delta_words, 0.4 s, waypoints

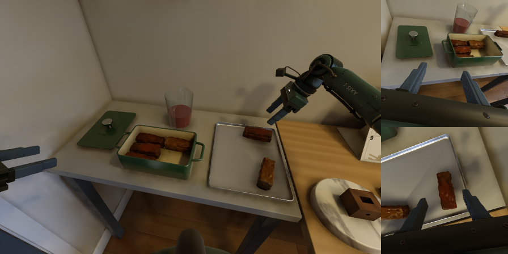R 297 366 504, -42 90 13, 30 0 96, 67. L -353 309 260, 43 49 75, 87 1 -50, 65. Base. Head 0 40. Camera 1268, 0 64 77, 100 0 0

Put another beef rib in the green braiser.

R left 24 down 67 away 9 cw 1 tipright 1 L right 0 B500500500
